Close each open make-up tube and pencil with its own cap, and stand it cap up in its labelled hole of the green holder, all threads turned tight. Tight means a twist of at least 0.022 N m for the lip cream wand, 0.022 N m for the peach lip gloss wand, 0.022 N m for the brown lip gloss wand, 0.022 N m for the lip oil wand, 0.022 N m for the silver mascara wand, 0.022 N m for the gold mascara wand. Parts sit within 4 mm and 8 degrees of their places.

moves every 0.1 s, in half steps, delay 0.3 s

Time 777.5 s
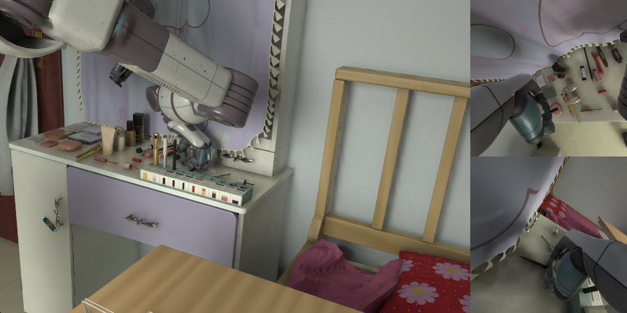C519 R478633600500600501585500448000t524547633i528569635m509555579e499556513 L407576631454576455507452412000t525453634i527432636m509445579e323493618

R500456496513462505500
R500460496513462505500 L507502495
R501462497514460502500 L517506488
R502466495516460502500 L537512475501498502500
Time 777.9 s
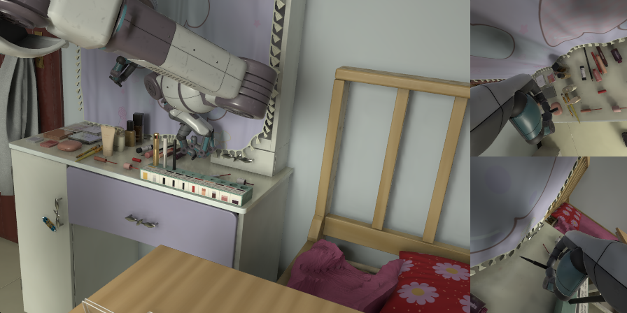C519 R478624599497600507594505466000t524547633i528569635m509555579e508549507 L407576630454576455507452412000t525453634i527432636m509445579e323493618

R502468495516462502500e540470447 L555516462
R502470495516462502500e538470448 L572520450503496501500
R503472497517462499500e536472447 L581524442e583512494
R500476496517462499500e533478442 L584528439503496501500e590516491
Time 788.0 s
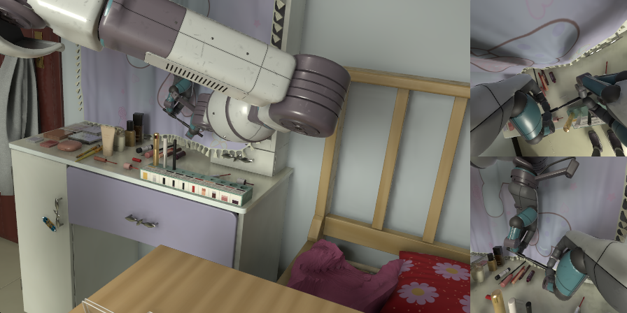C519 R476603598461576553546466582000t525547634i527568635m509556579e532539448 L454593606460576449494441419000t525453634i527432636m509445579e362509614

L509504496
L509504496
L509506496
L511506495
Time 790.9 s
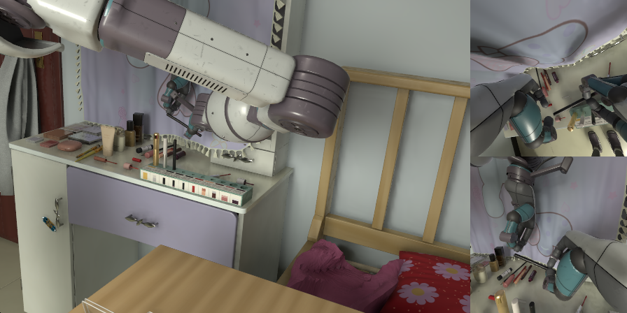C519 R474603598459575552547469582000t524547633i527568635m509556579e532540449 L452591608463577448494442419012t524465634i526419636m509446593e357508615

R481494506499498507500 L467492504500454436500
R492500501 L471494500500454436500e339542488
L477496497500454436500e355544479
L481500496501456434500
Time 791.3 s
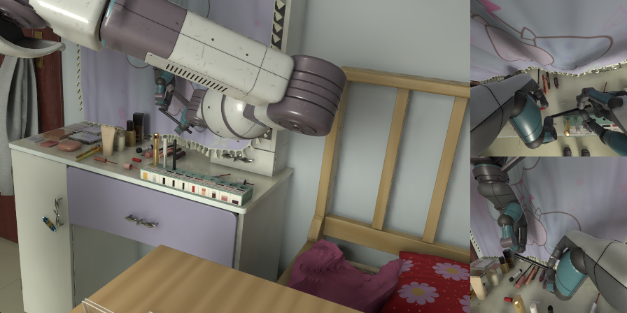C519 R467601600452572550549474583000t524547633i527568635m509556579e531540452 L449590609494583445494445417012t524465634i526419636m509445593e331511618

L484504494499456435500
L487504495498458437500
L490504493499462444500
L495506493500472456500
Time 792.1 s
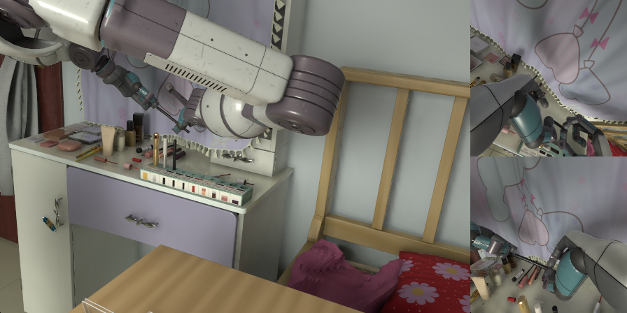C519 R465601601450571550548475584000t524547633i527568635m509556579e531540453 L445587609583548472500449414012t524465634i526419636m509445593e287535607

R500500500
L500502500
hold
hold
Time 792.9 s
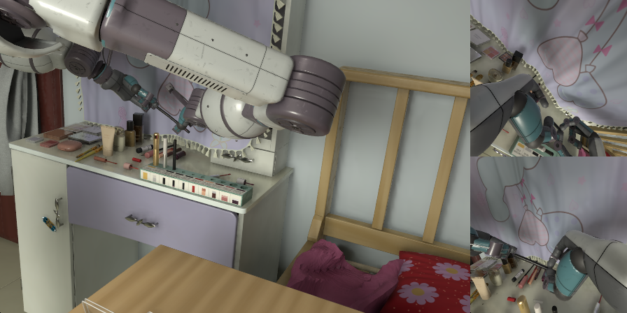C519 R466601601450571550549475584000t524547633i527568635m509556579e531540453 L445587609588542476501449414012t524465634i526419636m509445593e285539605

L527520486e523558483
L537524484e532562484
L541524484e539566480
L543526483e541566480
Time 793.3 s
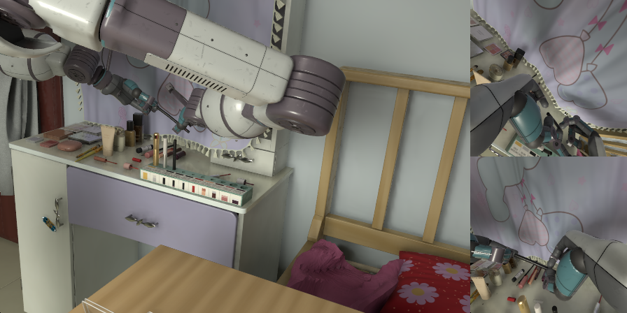C519 R466601601450571550549475584000t524547633i527568635m509556579e531540453 L446590606590539481503450413012t524465634i526419636m509445593e286546602

L541524484e540552482
L537524486
L528518490
L518514492
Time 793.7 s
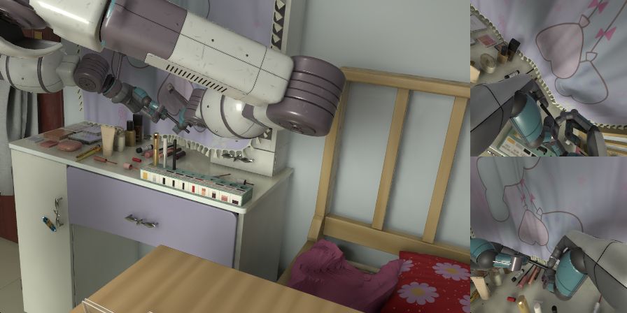C519 R466601601450571550549475584000t524547633i527568635m509556579e531541453 L455595603590539481503450413012t524465634i526419636m509445593e293558599

hold
L503500497
hold
hold
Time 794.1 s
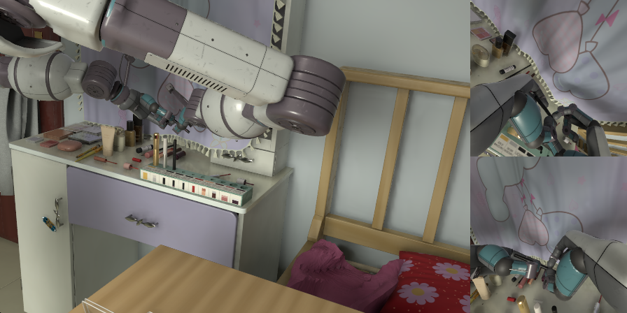C519 R466601601450571550549475584000t524547633i527568635m509556579e531540453 L460598601590539481503450413012t524465634i526419636m509445593e299564597

hold
Lt500497500i501504500
Lt500495500i501506500
hold
Li500506500
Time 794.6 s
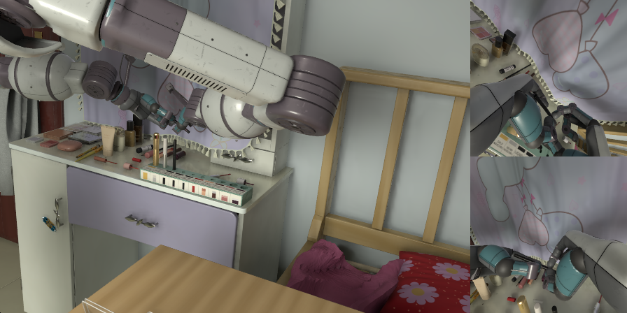C519 R466601601450571550549475584000t524547633i527568635m509556579e531540453 L460598601590539481503450413012t524465634i526419636m509445593e299564597

Li500505500
Lt500498500i501506500
Lt500497500i501506500
Lt500496500i501506500
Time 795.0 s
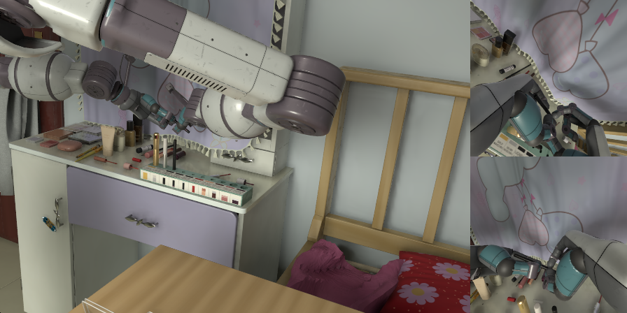C519 R466601601450571550549475584000t524547633i527568635m509556579e531540453 L460598601590539481503450413005t524460634i527425636m509445593e299564597

Lt500495500i500501500
Lt500499499i500502499
L500500500t501496497i501505496m500500498
Lt501494496i502509495m500501496
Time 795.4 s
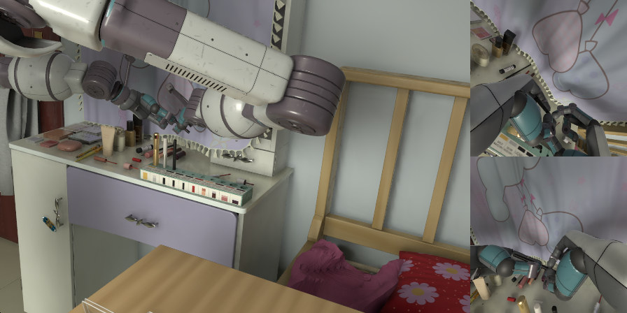C519 R466601601450571550549475584000t524547633i527568635m509556579e531540453 L460598601590539481503450413000t524458634i528432636m509445593e299564597

Lt501492496i502509495
Lt501491496i502509495m500500496
Li501509496m500500496
Lm500500496
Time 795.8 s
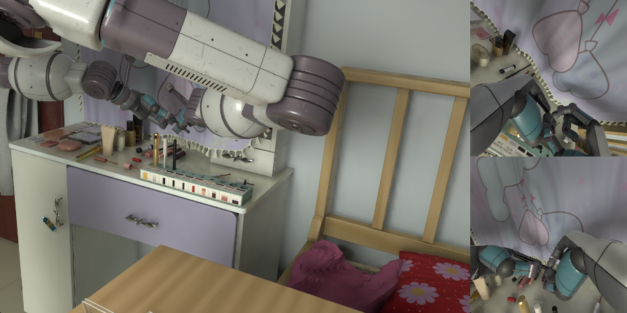C519 R466600601450571550549475584000t524547633i527568635m509556579e531540453 L460598601590539481503450413000t524457633i528433635m509446590e299564597

Lm500500496
Lt501494497i501507496
Lt500498499i500502499m500500501
Lt500501500i500499500
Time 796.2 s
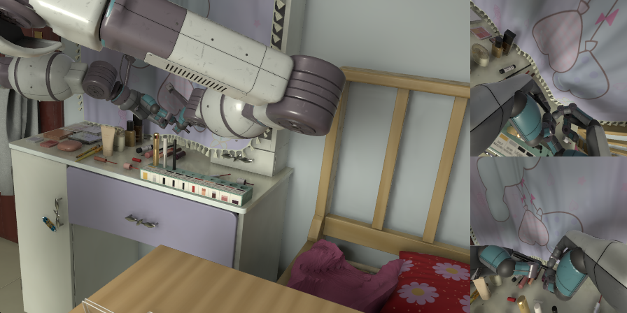C519 R466600601450571550549475584000t524547633i527568635m509556579e531540453 L460598601590539481503450413000t524456633i528433636m509446586e299564597

Rt501506498i502491494 Lm500500503
Lt500501500i500499500
hold
Lt500503499i500497499
Lt500507500i499491499m500500502
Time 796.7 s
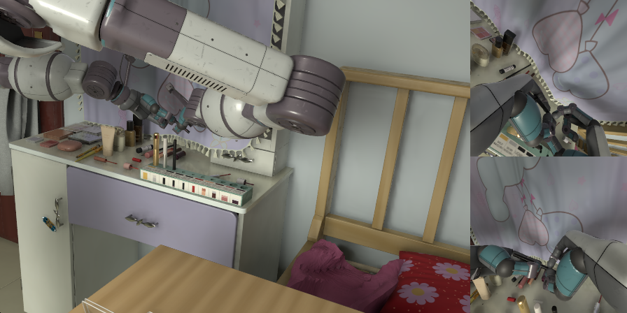C519 R466601601450571550549475584000t524547633i527568635m509556579e531540453 L460598601590539481503450413000t524458633i527432636m509446586e299564597

Lt501508500i499488499m500500504
Lt501504501i499492500m500500505
Li499497500
Lt500498500m500500502
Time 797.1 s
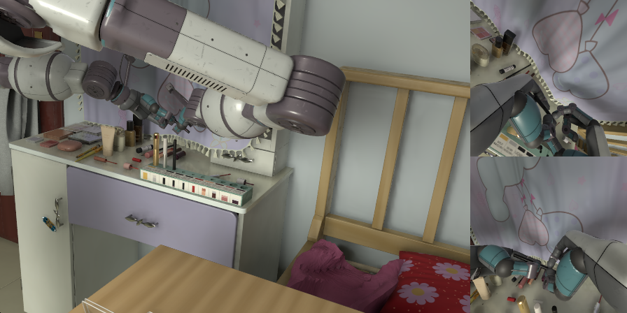C519 R466601601450571550549475584000t524547633i528568635m509556579e531540453 L460598601590539481503450413006t524462633i527426635m509446588e299564597

Lt500498500i500501500m500500501
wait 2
L501498502t499498500i500503500m500500501
L503496503t500497500i501505500
L503496503t500496500
Lt500496500i500505500
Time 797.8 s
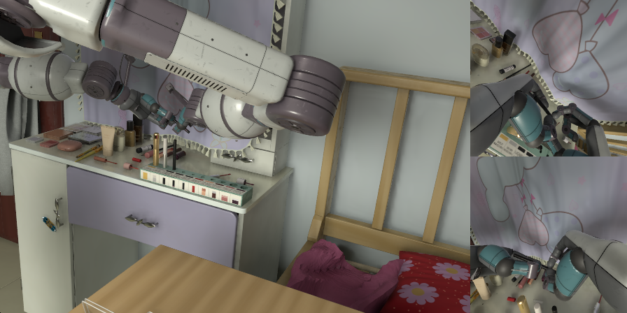C519 R466601601450571550549475584000t524547633i528568635m509556579e531540453 L460598601590539481503450413009t524463633i526421635m509446592e299564597

Lt500497500i500505500
Lt500497500
Lt500496500i501505500
Li501505500
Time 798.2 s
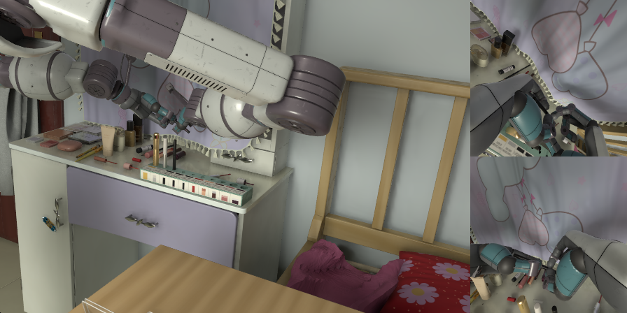C519 R466601601450571550549475584000t524547633i528568635m509556579e531540453 L461597601590539481503450413003t524459634i527426635m509446593e300564597

Lt500501499i500502500
Lt500498498i500502498m500500499
L500500500t501494497i501504497m500500496
Lt501491496i501506496
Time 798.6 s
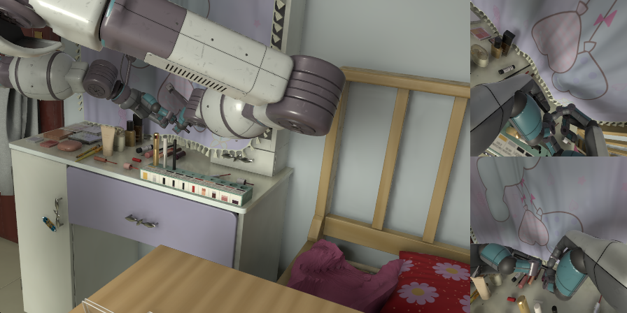C519 R466601601450571550549475584000t524547633i528568635m509556579e531540453 L461597601590539481503450413000t524456634i528431636m509446593e300564597

Lm500500496
Lt501492496i501507496m500500496
Lt501493497i501506497m500500496
Lt500497499i500503499m500500499
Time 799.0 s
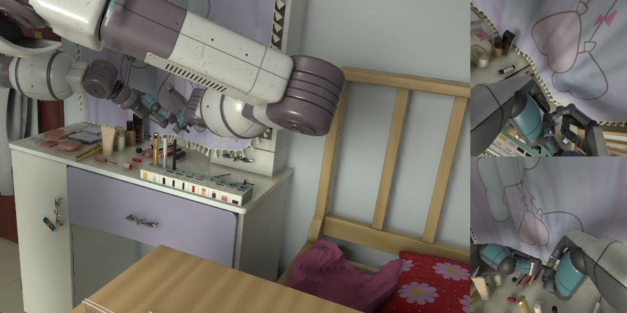C519 R466600601450571550549475584000t524547633i528568635m509556579e531540453 L461598601590539481503450413000t524456633i528432635m509446590e300564597

Lt499500500i500501500m500500503
Lt500501500i500499500m500500503
hold
Lt501501499i500499499
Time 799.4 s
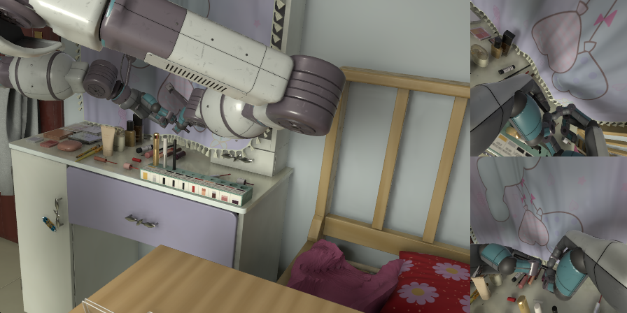C519 R466600601450571550549475584000t524547633i528568635m509556579e531540453 L461598601590539481503450413000t524455633i527432635m509446586e300564597

Lt500501500i500499500
Lt500506500i499494500
Lt500507500i499490500m500500502
Lt500505500i499492500m500500503
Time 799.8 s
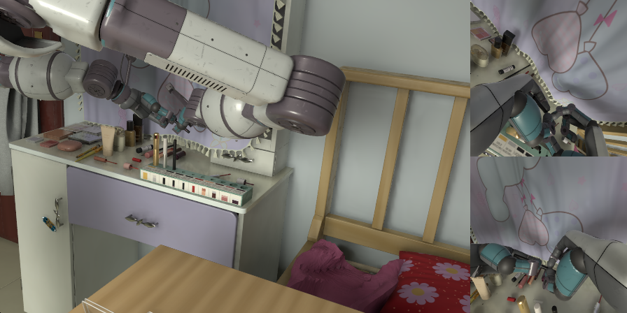C519 R466601601450571550549475584000t524547633i528568635m509556579e531540453 L461597601590539481503450413000t524457633i527430635m509446589e300564597

Lm500500503
Lt500499500
Lm499500501
hold
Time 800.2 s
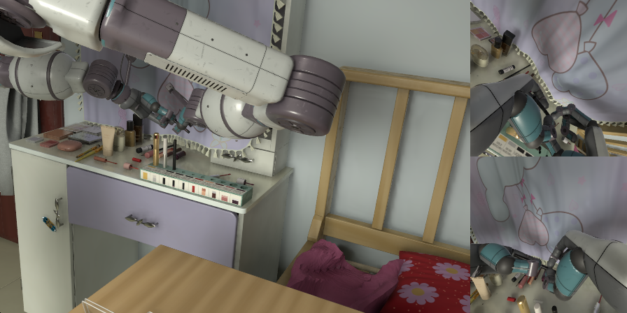C519 R466601601450571550549475584000t524547633i528568635m509556579e531540453 L460597601590539481503450413009t524463633i526421635m509446591e300564597

Lm500500501
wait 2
L499502498t500497500i500503500
L499504498t500496500i500505500
hold
Lt500497500i501505500
L498500501i501505500
Lt500498500i501505500
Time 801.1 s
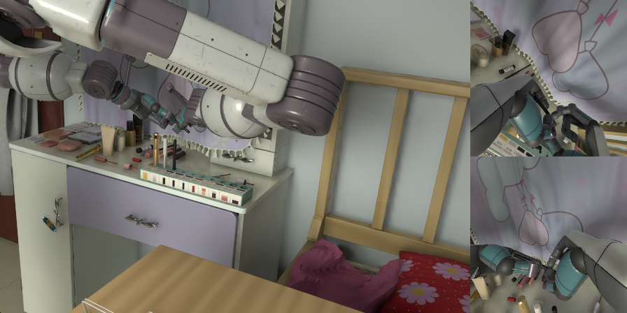C519 R466601601450571550549475584000t524547633i528568635m509556579e531540453 L460598601590539481503450413004t524460633i526424635m509446593e299564597

Lt500497500i500505500
Lt500496500i500505500
Lt500500499i500501499
Lt501497498i501503497m500500498
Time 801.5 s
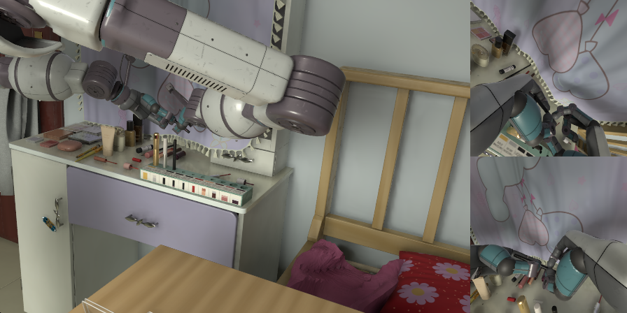C519 R466601601450571550549475584000t524547633i528568635m509556579e531540453 L460598601590539481503450413000t524458633i527429635m509446593e299564597

Lt501493496i501506495m500501496
Lt501492496i501507496
Lt501492497i502508497m500500496
Lm500500496
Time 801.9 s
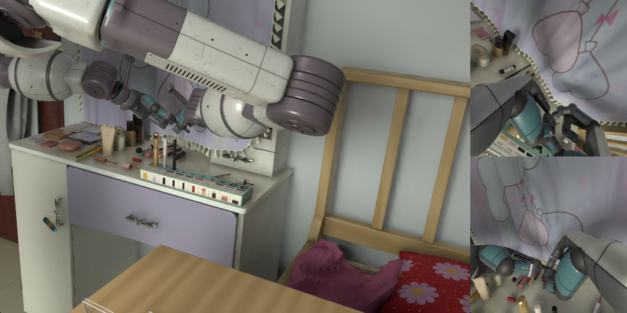C519 R466601601450571550549475584000t524547633i528568635m509556579e531540453 L460598601590539481503450413000t524457633i528431635m509446592e299564597

Lt501492497m500500496
R500500500499500503500t501503499i501496497 Lm500500496
Rt500500499i500499500 Lm500500496
Rt500499500i500501500
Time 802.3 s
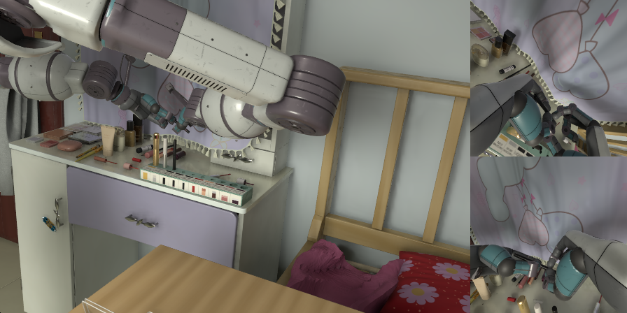C519 R466601601450571550549475584000t524547633i528568635m509556579e531540453 L460598601590539481503450413000t524456633i529432635m509446586e299564597

Lm500500497
Rt500499500i500502500
Rt500498500 Lm500499498
Rt500494500i499505500m500500501
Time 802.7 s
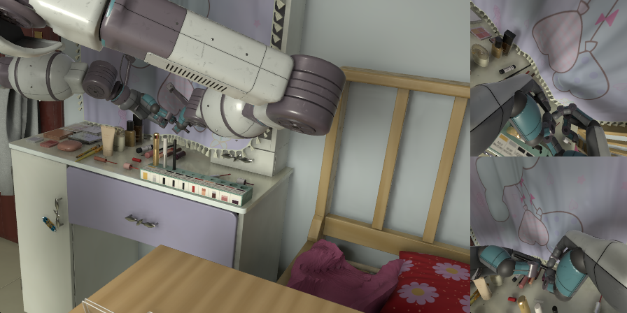C519 R466600601449571549549476584000t524546633i528569635m509556579e531540453 L460598601590539481503450413000t524455633i529432635m509447582e299564597

Rt500491500i499509500m500499506
R502498499t500489500i498511500m500500507 Lm500498498
R507492495t500489500i498512500m500500507
R510486489501500497500t500489500i498511500m500500507 L500492496503502501500
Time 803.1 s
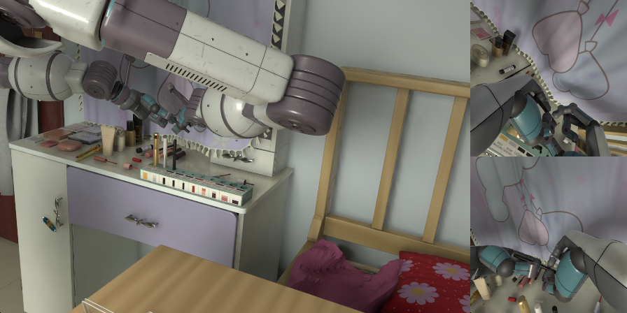C519 R466601601449571549549476584002t524542633i527572635m509556579e531540453 L460598601590539481503450413000t523455632i529432635m509446580e299564597

R514478483t500489502i499511501m500499506 L500478489509504505500
R513470470503504497500t498489508i498511506m500499505 L497452479519508509500e509472520
R511464456504508494500t496489514i497511512m500499503e508478455 L496426467530516513500e514454531
R521462438501510482500t498490515i497510514e510468443 L497408458539524518500e520442539
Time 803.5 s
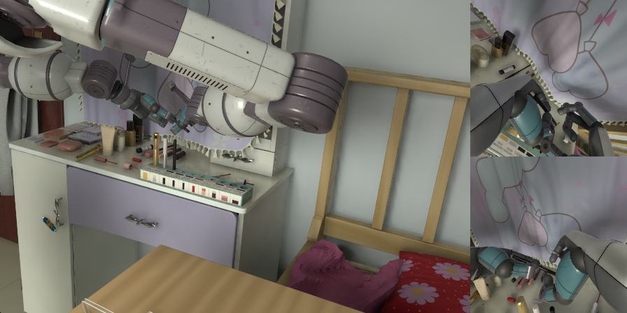C519 R467599599450571550549475584022t524529633i525587635m509555589e532539451 L460597601590539481503451413000t523455632i529432635m509444578e299564597

R541456429499512468500t497495508e513450435 L499404452543528523500e527434541
R565468430491512456500t499498503 L501414453545532524500e531430541
R582484444482506449500t499499501 L504428455545536524500e530428537
R590506462470500448500t500499500 L507448462542540525500t503492497e528430534
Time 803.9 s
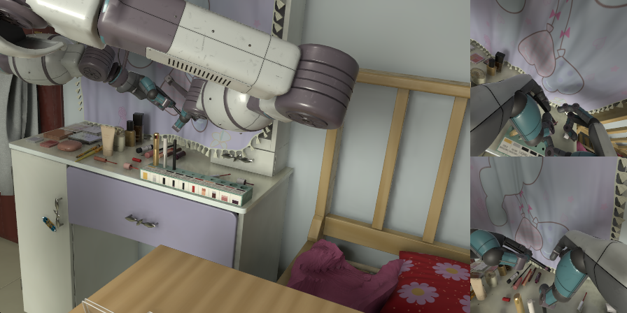C519 R471591590459574553551470581042t521515649i522602649m509554592e533534443 L459583594583552481496471404000t523455632i529432635m509444578e301557602

R590516480463492451500t501500500 L510462469539542524500e526432530
R585526489459484457500 L512480473537542523500e525438526
R579530496457476462500t501500500 L513496475535544524500e525442522
R571528501459468468500 L517510479532546523500e525446517
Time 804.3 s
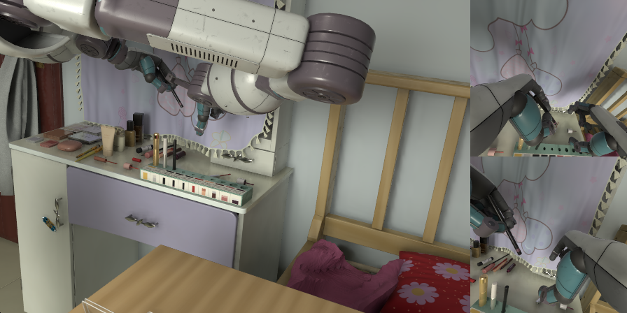C519 R489590579489589543542465583044t520514650i521602651m509554592e536522434 L459570585568571481474499403000t524455633i529432635m509444578e307543610

R561526508459462472500 L521528484530548524500e526450515
R550526513463458477500 L524546489528550523500e532458512
R544520520466452482500 L525560493526552524500e538460512
R538520522470450487500e496448570 L527580497521550523500e544468511
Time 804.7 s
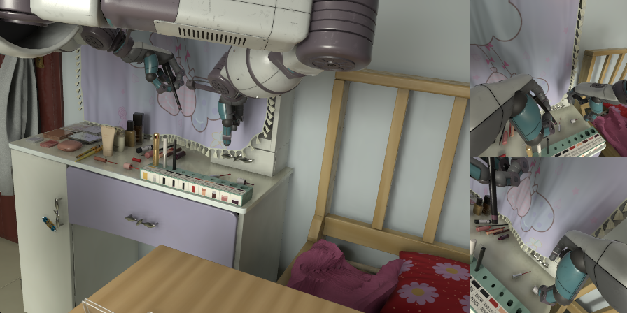C519 R505596577508598517518482597043t521514650i521602651m509554593e537510440 L461571581549585482445514418000t524455633i529432635m509444578e313531614

R533510529476450491500e493454569 L530590500517548523500
R526512528482450493500e492468565 L528600503514544522500
R524504533487450495500e492484556 L527600506510538517500
R522504534490450498500e494524542 L521600504506532515500
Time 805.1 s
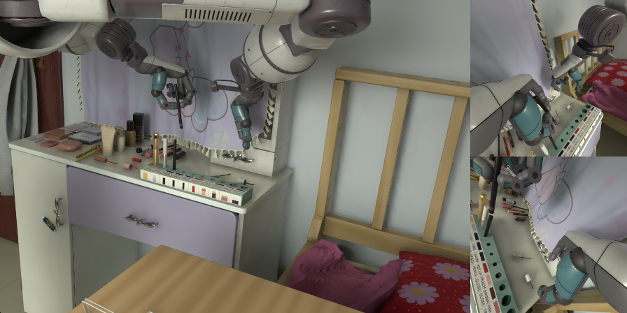C519 R514600580517598499485504599043t521514650i521602651m509554593e537499453 L466585579528595484418515445000t524455633i529432635m509444578e321523617

R519502538494450501500e496546535 L515586504504522509500
R517500538496450502500 L510568502502512505500
R510500533499458503500 L503548501
R506498524501472502500 L501526502
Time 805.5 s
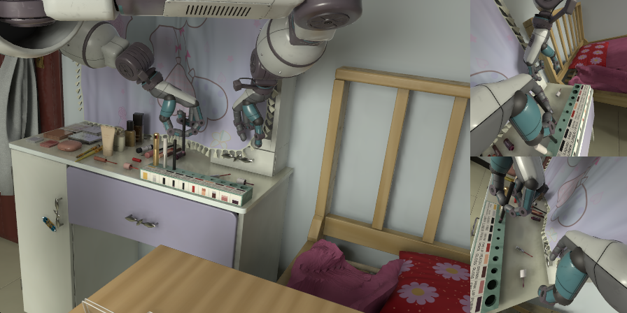C519 R518602586521598497452513587043t521514650i521602651m509554593e536496464 L470605580512598486405507469000t524455633i529432635m509444578e333521617

R502498514503486501500 L498510501t504492497
hold
hold
hold
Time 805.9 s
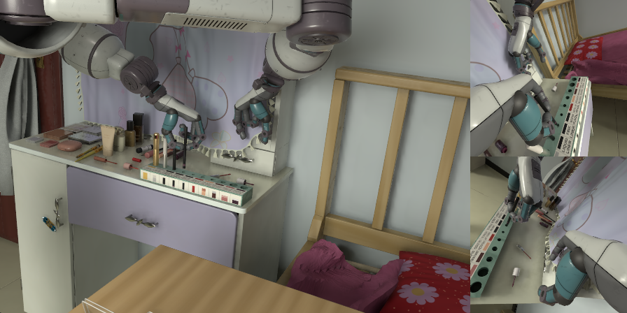C519 R520601593519598501432512572043t521514650i521602651m509554593e535504470 L471613581510598486404506472000t524455633i529432635m509444578e336524616

hold
hold
hold
L500502500
L500506500
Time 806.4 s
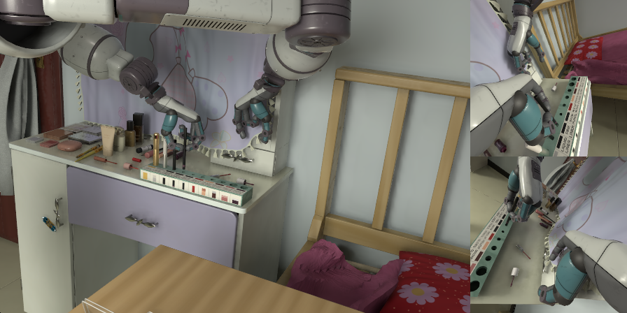C519 R521601593519598502431512571043t521514650i521602651m509554593e535505471 L470613581510598486404506472000t525455633i529432635m509444578e336525616

L500508500
L500510500
L501510502
L500512500
L500510500
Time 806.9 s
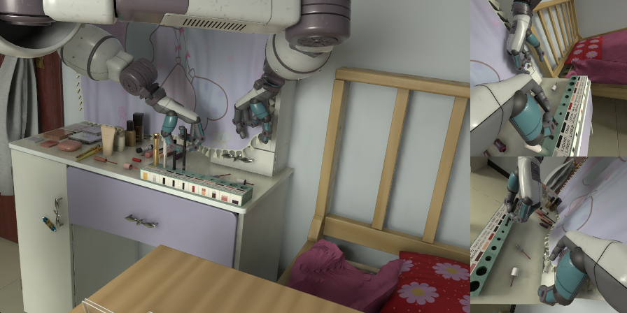C519 R520601593519598502431512572043t521514650i521602651m509554593e535505471 L470614581510598486404506472000t525455633i529432635m509444578e336525616

L499510498
L500510500
L500512500
L500512500
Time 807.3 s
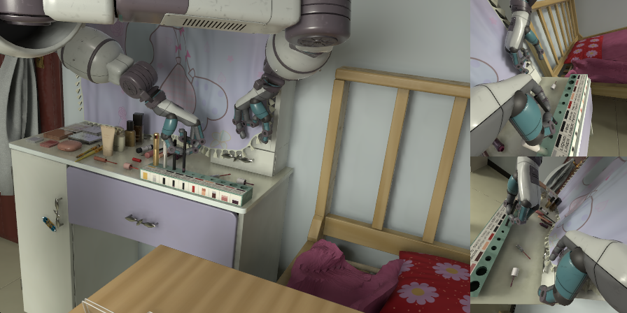C519 R520601593519598502431512572043t521514650i521602651m509554593e535505471 L470617581510598486404506472000t525455633i529432635m509444578e336527616

L500512500
L500510500
L500510500
L500510500
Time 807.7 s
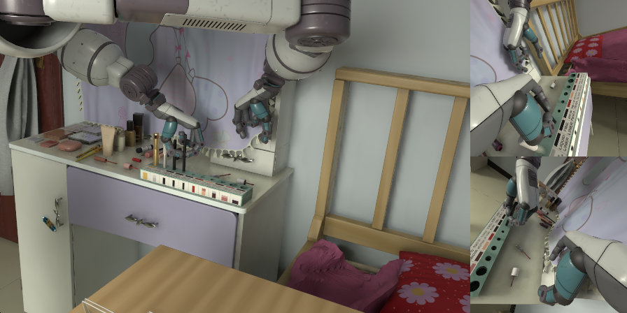C519 R520601593519598502431512572043t521514650i521602651m509554593e535505471 L470619581510598486404506472000t525455633i529432635m509444578e336529615

L500512500
L500510500
L500508500
L500504500
